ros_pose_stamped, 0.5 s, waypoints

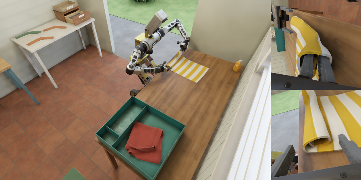R 344 -98 37, 6 92 -38, 100 -6 0, 88. L 354 188 47, 5 -88 -46, 12 47 -88, 11. Base. Camera 944 -1368 1180, -44 51 -74, 79 61 -5
right_pose: {position: {x: 0.3442, y: -0.0977, z: 0.0371}, orientation: {x: -0.606, y: -0.569, z: -0.404, w: 0.381}}
right_gripper: {position: 0.0876}
left_pose: {position: {x: 0.3539, y: 0.1882, z: 0.0469}, orientation: {x: 0.040, y: 0.854, z: -0.515, w: 0.053}}
left_gripper: {position: 0.0109}
base: {forward: 0.0000, left: 0.0000, turn_left: 0.000}

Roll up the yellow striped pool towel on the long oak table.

right_pose: {position: {x: 0.3459, y: -0.0582, z: 0.0262}, orientation: {x: -0.604, y: -0.566, z: -0.408, w: 0.385}}
left_pose: {position: {x: 0.3539, y: 0.1884, z: 0.0469}, orientation: {x: 0.039, y: 0.854, z: -0.515, w: 0.053}}
left_gripper: {position: 0.0108}
base: {forward: 0.0001, left: 0.0000, turn_left: 0.000}
